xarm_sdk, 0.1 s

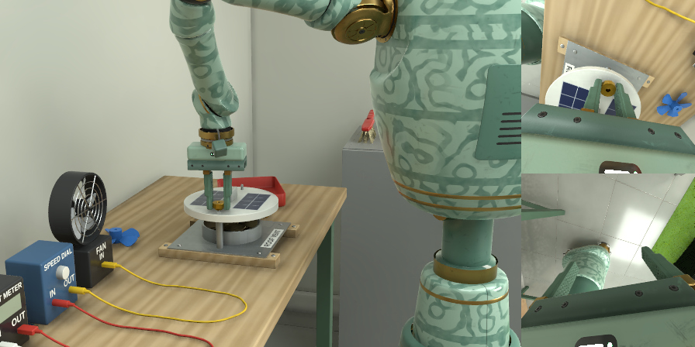R 372 -293 -8, 0 0 -100, 0 -100 0, 110. L 129 484 119, 0 0 -100, 36 93 0, 23. Base. Camera -1179 735 545, 93 -24 -27, -25 -97 -1
right.set_servo_cartesian([372.3, -293.3, -8.3, -180.0, 0.0, 0.0])
right.set_gripper_position(850)
left.set_servo_cartesian([129.4, 484.1, 118.5, -180.0, 0.1, 159.1])
left.set_gripper_position(179)
base.move(0.0, 0.0, 0.0)

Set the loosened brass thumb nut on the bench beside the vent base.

right.set_servo_cartesian([372.4, -293.5, -8.6, -179.9, 0.0, 0.0])
left.set_servo_cartesian([129.6, 484.2, 121.2, -180.0, 0.1, 188.6])
left.set_gripper_position(1)
base.move(0.0, 0.2, 0.0)
